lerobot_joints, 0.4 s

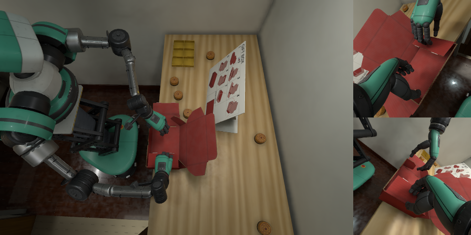R joints 44 36 -11 71 83 -101 -81, 524 -286 867, 1 14 -99, 1 99 14, 27, tips 15 26 124, 21 68 125, 4 68 125, -12 69 121, -28 71 109. L joints 90 10 -91 87 62 -70 55, 490 -120 890, -16 6 -98, -88 45 17, 57, tips 15 -10 124, 21 -82 125, 4 -83 125, -13 -85 122, -27 -84 111. Torso joints 241. Base. Camera 622 -431 1758, -3 40 -92, 100 -1 -3
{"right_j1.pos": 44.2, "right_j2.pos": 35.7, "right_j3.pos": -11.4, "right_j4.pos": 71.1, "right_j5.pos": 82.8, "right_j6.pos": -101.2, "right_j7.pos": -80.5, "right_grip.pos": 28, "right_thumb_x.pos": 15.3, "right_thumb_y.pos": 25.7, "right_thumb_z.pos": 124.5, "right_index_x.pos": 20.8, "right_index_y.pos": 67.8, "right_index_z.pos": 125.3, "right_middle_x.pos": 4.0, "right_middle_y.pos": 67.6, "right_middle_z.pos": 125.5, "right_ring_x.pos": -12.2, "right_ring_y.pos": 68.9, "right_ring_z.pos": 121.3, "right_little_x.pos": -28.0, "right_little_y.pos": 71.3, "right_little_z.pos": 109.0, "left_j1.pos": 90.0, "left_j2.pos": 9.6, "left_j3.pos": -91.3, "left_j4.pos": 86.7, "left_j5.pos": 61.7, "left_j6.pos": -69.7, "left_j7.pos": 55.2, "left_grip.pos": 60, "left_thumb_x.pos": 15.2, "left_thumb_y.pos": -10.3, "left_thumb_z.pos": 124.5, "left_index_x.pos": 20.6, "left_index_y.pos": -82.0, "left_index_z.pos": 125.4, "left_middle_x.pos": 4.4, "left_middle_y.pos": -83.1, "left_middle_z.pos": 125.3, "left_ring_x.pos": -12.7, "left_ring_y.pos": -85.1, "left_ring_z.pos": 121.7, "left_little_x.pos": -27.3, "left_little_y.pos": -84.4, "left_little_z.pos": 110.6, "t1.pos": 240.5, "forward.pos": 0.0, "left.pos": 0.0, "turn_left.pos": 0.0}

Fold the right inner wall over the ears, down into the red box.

{"right_j1.pos": 44.1, "right_j2.pos": 35.6, "right_j3.pos": -11.6, "right_j4.pos": 70.7, "right_j5.pos": 82.4, "right_j6.pos": -100.9, "right_j7.pos": -80.8, "right_grip.pos": 30, "right_thumb_x.pos": 15.5, "right_thumb_y.pos": 25.4, "right_thumb_z.pos": 124.5, "right_index_x.pos": 20.7, "right_index_y.pos": 70.5, "right_index_z.pos": 126.0, "right_middle_x.pos": 4.0, "right_middle_y.pos": 68.6, "right_middle_z.pos": 125.5, "right_ring_x.pos": -12.2, "right_ring_y.pos": 68.8, "right_ring_z.pos": 121.4, "right_little_x.pos": -28.0, "right_little_y.pos": 71.2, "right_little_z.pos": 109.0, "left_j1.pos": 89.0, "left_j2.pos": 16.0, "left_j3.pos": -89.2, "left_j4.pos": 85.7, "left_j5.pos": 67.3, "left_j6.pos": -60.4, "left_j7.pos": 31.1, "left_grip.pos": 37, "left_thumb_x.pos": 15.2, "left_thumb_y.pos": -20.3, "left_thumb_z.pos": 124.5, "left_index_x.pos": 20.6, "left_index_y.pos": -71.7, "left_index_z.pos": 125.5, "left_middle_x.pos": 4.4, "left_middle_y.pos": -71.6, "left_middle_z.pos": 125.4, "left_ring_x.pos": -12.7, "left_ring_y.pos": -72.8, "left_ring_z.pos": 121.8, "left_little_x.pos": -27.1, "left_little_y.pos": -74.7, "left_little_z.pos": 109.5, "t1.pos": 240.3, "forward.pos": -0.2, "left.pos": 0.1, "turn_left.pos": 0.0}
